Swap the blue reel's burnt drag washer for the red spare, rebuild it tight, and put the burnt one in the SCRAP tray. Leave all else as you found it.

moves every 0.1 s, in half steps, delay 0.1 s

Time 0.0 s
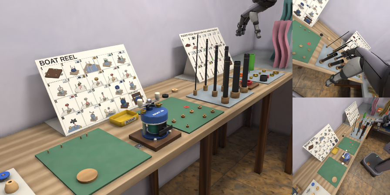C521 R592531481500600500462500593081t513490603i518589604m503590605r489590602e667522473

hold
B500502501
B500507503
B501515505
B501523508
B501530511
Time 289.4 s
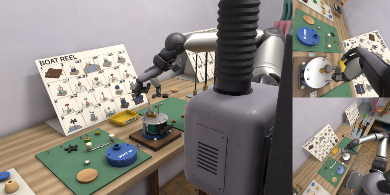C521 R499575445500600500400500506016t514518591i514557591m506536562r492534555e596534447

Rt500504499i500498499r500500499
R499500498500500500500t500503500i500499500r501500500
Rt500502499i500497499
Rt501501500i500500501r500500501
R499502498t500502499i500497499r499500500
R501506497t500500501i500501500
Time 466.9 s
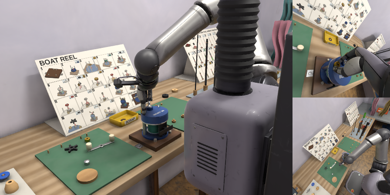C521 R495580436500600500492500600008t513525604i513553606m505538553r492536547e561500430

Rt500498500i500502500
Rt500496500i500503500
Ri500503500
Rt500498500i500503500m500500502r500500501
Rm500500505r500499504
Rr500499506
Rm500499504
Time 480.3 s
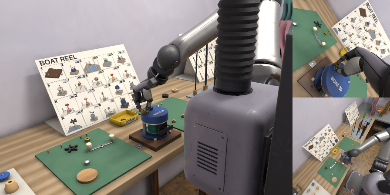C521 R495581437500600499427501568006t513527604i513552606m505538553r492536547e581503431

R499498498502628499500e389484498
R498498496502602499500
R498498496504560498500
hold
hold
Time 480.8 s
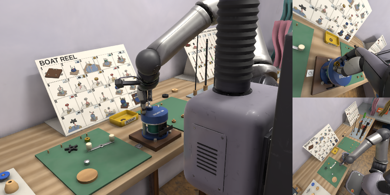C521 R495581437499600500491500600006t514527604i513552606m505538553r492536547e562501431

Rt502508498i501491497r500501500
Rt501505498i500494498
Rt501504499i500496499m500500501r500500501
Rm500499502r500499502
R496498497
Ri501495498m500500502
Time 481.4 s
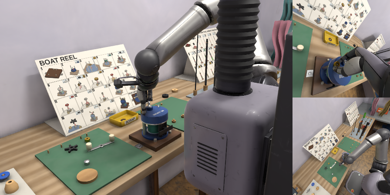C521 R495580437500600501492499600006t514526604i513552606m505537554r492536548e561500430

R497498499
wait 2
Rt500504499r500500501
Rt500502500i500498500
Rt501500500i500501500r500500499
Rt501498500i500502500r500500499
Rt501497500i500503500
Rt500496500i500504500
Rm500500501r500500501
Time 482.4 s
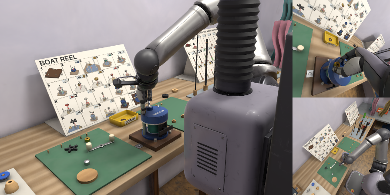C521 R495580437500600501492499600010t514523605i513555605m505537556r492535549e561500430

Rt499498500m500499503r500499504
Rm500499504r500499505
R499500498500474500500t499500500m500500504
R499500498500432500500m500500504r500499503e566532538
R499498498500394500500t499500500m500500502e605570570
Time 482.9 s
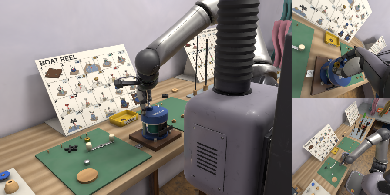C521 R495580437500600501484499599014t513521605i513558605m505537560r492534553e562500431

R500498500500378500500m500500502
R498498501500372500500r500500501e616604562
R497500499500372500500
R496500497501374502500
R497498499501380502500
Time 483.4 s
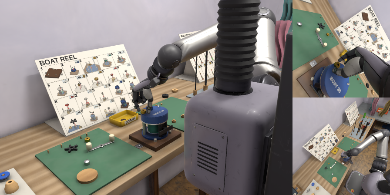C521 R495580436501600500412501547014t513521605i513558605m505537562r492534555e585518444

R497498499501384502500
R497498499501386502500
R497498499501384502500
R497500499500378500500
R497498499500374500500
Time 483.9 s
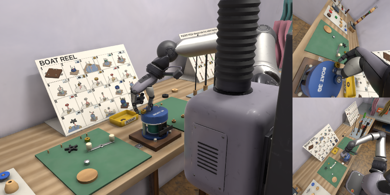C521 R494580437501600501407501463014t513521605i513558605m505537562r492534555e589531449

R498498496498370501500
R498498496499370503500e407508524
R497498495498370501500
R498500496500370500500
R500500496500370500500
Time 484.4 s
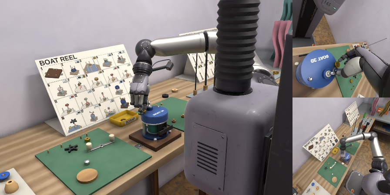C521 R494580436500600501478501402014t513521605i513558605m505537562r492534555e572533455

R500500496500372500500
R501498497500372500500e406502491
R501498497500372500500e415488482
R501498497502372499500e426460468
R501498497501382497500e441450463
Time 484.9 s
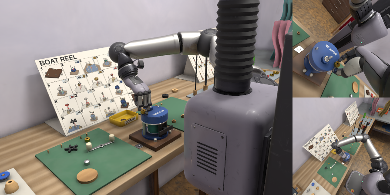C521 R494580436499600500569501427014t513521605i513558605m505537562r492534555e551533454

R501498497501420497500
R501498497499460498500
hold
hold
hold
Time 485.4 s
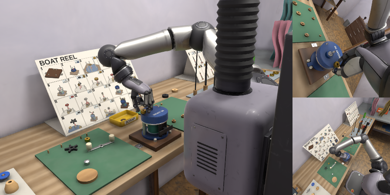C521 R495580436500600500594500465014t513521605i513558605m505537562r492534555e543526449

Rt500506500i500495500
hold
R502500499t500506500i500495500
R502500499503506501500t500506500i500494500
R501500497503544501500t500504499i500496499
R499500498500586500500t501508497i501493497m500500498r500500498
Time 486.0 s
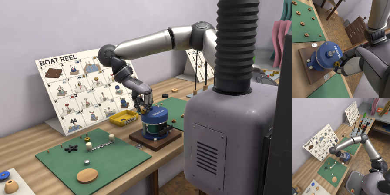C521 R495580436500600500593500464007t513525605i513553606m505537562r492534555e543526449

R497500499500618500500t502513495i502490496m500500497
R498498501500628500500r500500497
R500498500500630500500i501490497m500500497
R502498499498632501500m500500497r500500498
R502498499499632503500r500500498e606502505
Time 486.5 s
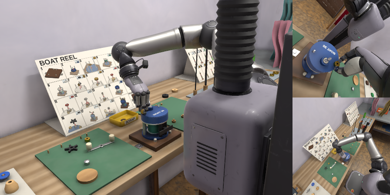C521 R494581436500600501540501408004t511527604i513551605m505537559r492534553e554526451

R499498498501632502500
R499498498501632502500t504511497m500500497r500500498
R501496497498632501500
R501496497499632503500r500500498
R500498496499632503500t504511497m500500498r500501498
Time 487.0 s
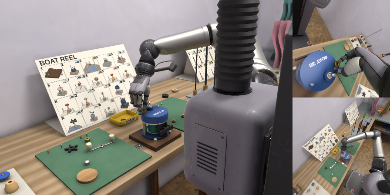C521 R494581437501600501445502417004t511527604i513551605m506537555r492534550e577525450

R499498494501630502500e550426430
R499498494501626502500
R500498496501610502500e499408418
R502498495501590502500t505512496m500501499r500501499e499448449
R500498496501576502500e498480479
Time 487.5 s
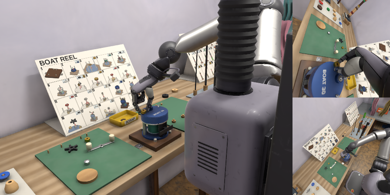C521 R494581437501600501400501497005t511526604i513551605m506537553r492535548e586509435

R501498497501576502500e487478482
R498498496503588501500e468470480
R498498496503598501500e453474490
R496498497504576503500e459486498
hold
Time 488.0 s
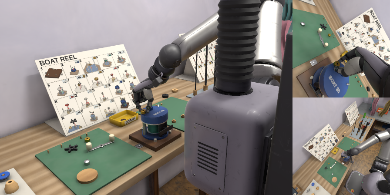C521 R495581437501600499418501557005t512527604i513551605m506538552r492536547e581504431

R497496499503514501500
hold
R496498497
hold
hold
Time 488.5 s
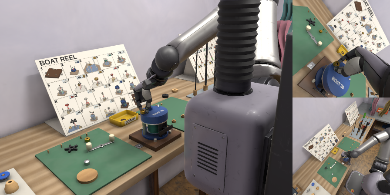C521 R495580437500600500430500572005t512527604i513551605m506538552r492536547e578503431

Rt504509498i501492498r500501500
Rt501503499i500497499r500501500
Rt500499500i500501500r500499500
Rt500498500i500502500r500499500
Rt501497500i500503500
Ri500503500
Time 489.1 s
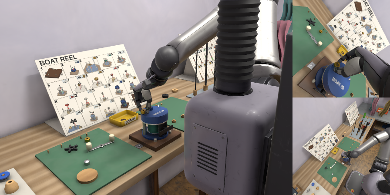C521 R495580437500600500430500571009t511525604i513553605m506538552r492535547e578503431

hold
hold
R499498498500496500500t500499500m500499504r500499503
R499498498500468500500i500501500m500500505r500499504e534546541
R498500496500436500500t501499500m500500505r500499506e562598578
R498500501500412500500m500498504r500499505e572638594
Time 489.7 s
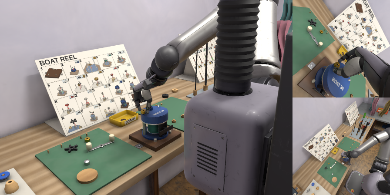C521 R494580436500600501426500568012t512523604i513556605m506537555r492534549e580504433

R499500503500408500500m500498504r500500504e560628570
R499498503500432500500
R499498498501462502500m500501503
Rm500501501
Rm500501501
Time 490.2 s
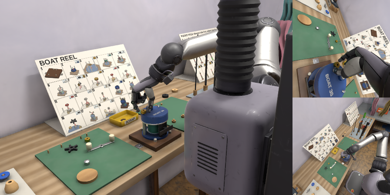C521 R494580437500600500402500520012t513522604i513557605m506536561r492534555e590526446

Rm499500501
Rt500502500i500497500
R500500500t500504500i500495500
R500500500499500498500
Rt500504500i500495500
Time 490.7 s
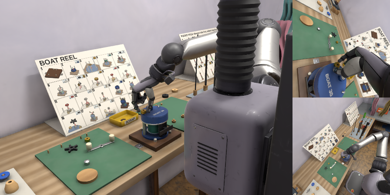C521 R495580437499600500402499518009t513524604i513554605m505536562r492534555e591527446

Rt500499500i500496500
Rt500504499i501494498m500501500
R500500500t501510497i502490496m500500498r500500498
Rt501514496i502487495m500500497
R500498500502502499500r500500498
R499498498502516499500t501513496i502487496m500500497r500500498
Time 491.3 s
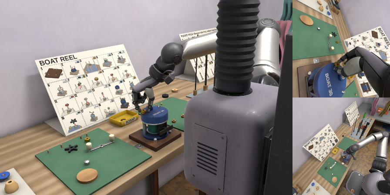C521 R495581437500600500402500518005t513526604i513551605m505536560r492534553e591527446

R499498498500534500500t501510497i502489497r500500498
R499498498500546500500t500506498i501493498m500500497r500500498
R499498498500552500500t501505499i501495498r500500498
R501500497502554499500m500500497r500500498e472462489
R501500497500554500500
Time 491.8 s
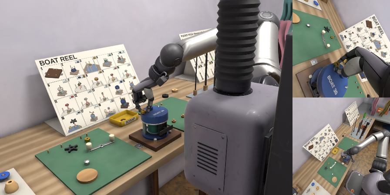C521 R495580437501600500410500544006t512525604i513551605m505537557r492534551e588521444

R499500498500554500500i500495499m500501498r500501499
R499498498500554500500
R499498498502554499500
R499498498502554499500t502507498i501493498r500501499
R499500498500552500500i501492498
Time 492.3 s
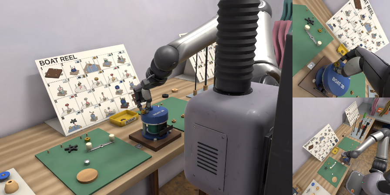C521 R495580437501600500435500576006t512526604i513552605m505537554r492535549e580512441

R499500498500552500500e451470482
R499500498500552500500t503508498m500500499
R499498498500552500500r500500499
R499498498502538499500
hold
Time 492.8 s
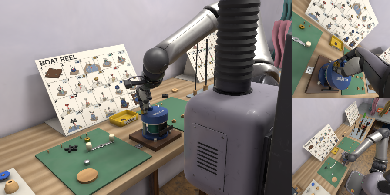C521 R495580437500600500470500595006t513526604i513551605m505537553r492536548e569505436

Rt502506498i501494498
hold
Rm500500501r500500501
Rt501505499i500495499
Rt500502500i500498500r500500501
Rt500499500i500501500m500500499r500500499
Rt500498500i500502500r500500499
Rt500497500i500503500
Ri500503500
Ri500504500m500500502r500499502
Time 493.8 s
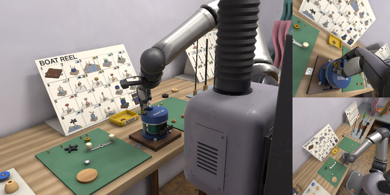C521 R495580437501600500475500597010t513523604i513553606m505537553r492536547e566504435

Rm500500503r500499504
R499500498500496500500r500498505
R499500498500470500500m500499506r500499505
R499500498498438501500r500499504e565538530
R500500500498414501500m500501503
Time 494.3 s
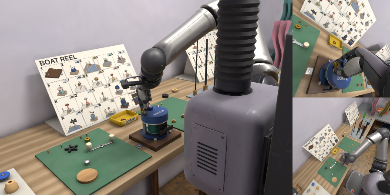C521 R495580437501600500470500595013t512522604i513558606m505537557r492534552e567504435

R500500500500404500500m500500502r500500502
R497498499500400500500m500500502
R496498497501404502500m500500502
R497498499501430502500m500500502
R500500500501462502500
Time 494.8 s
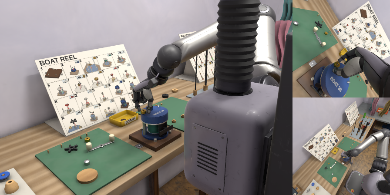C521 R495580437501600500416501554013t512522604i513558606m505536561r492534555e585518443

hold
hold
hold
R497498499t500503500i499496500
Rt500504500i500494500
Rt500504500i500494500
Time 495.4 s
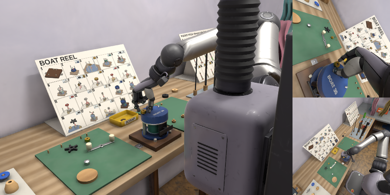C521 R495580437500600500408500539012t512522604i513557606m505536563r492534556e589521444

Rt500504500i501493499
Rt500501500i500496499
Rt501507498i501492497m500500498r500500499
Rt501512496i502487495m500500497r500500497
R501500497500504500500t501514495i502487495
R501498497500518500500i502486496m500500497e491492500
R501498497500536500500m500500497r500500498
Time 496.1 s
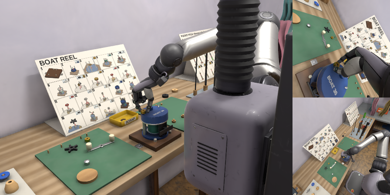C521 R495580437500600500408500540005t512526604i513551605m505537560r492534553e588521444

R499498498500548500500i503486495r500500498
R499500498500554500500t502512496m500500497r500500498
R498498496500554500500
R500498496502554499500t504513497m500500497r500500498
R500498496502554499500
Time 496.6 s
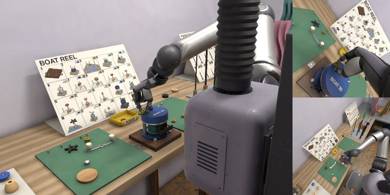C521 R495580437500600500426500568005t510526604i515550605m505537556r492534551e582514442

R500498496500554500500e450466481
R498498496500554500500t506513496m500501498r500501498
R498498496500552500500
R498498496500536500500
hold
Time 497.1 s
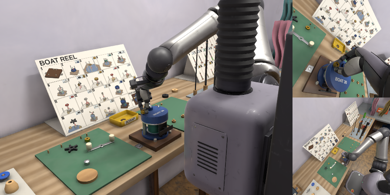C521 R495580437500600500459500591005t511526604i515550605m505537553r492535548e571506437

R498500496500506500500t506513496i500486495r499501499
hold
hold
Rt504510497i502490497
Rt501503499i501496499
